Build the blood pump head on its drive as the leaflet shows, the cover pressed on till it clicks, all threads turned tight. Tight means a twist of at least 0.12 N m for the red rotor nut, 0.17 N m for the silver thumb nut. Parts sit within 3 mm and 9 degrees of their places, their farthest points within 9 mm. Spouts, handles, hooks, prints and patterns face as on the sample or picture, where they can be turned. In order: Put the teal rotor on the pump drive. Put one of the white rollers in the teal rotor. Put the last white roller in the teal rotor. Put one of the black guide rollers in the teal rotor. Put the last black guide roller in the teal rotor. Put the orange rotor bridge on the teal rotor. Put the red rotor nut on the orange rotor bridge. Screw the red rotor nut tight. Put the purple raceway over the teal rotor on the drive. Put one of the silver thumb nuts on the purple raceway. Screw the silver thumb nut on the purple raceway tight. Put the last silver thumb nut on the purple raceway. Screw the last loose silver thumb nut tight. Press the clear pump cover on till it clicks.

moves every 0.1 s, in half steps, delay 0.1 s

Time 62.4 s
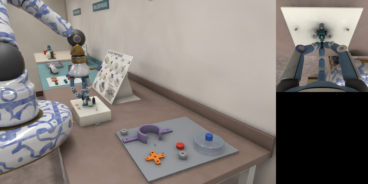C518 R433578475500600500497500400008t500487647i511506646m490505647e376466445

hold
R499512498
R499524498
R502528499t500505498i496497498
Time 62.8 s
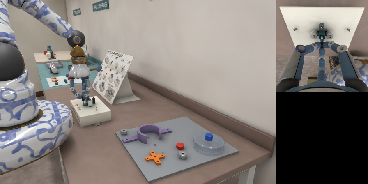C518 R433580475500600500497500400008t500487647i511506646m490505647e376466445

R500522500
R500512500
Rt500504498i497497498m503498498
Rt500501499i499499499m501499499
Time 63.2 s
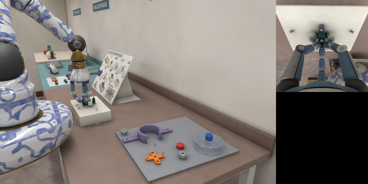C518 R433584475500600500497500400008t500487647i511506646m490505647e378468448

Rt500499500i500501500m499500500
R500496500t500499500i501501500m499500500
Rt500498500i502501500m498501500
R500496500t500497500i503501500m498501500
